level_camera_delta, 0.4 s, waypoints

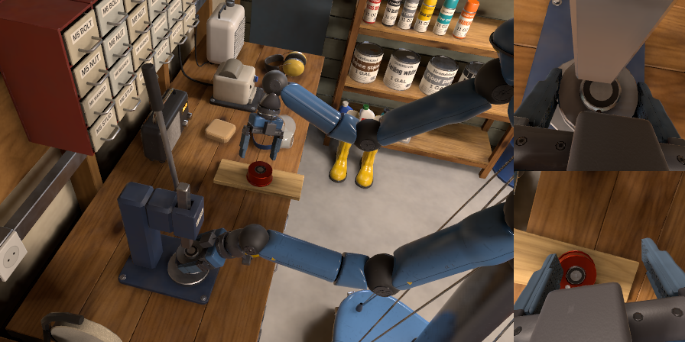R 70 904 961, -15 90 -40, -93 -27 -25, 94. L -108 1012 659, -74 64 19, 25 0 97, 84. Camera 1084, 5 71 70, 100 -7 0

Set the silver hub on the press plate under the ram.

R501500495496504498500 L493501492500500500490
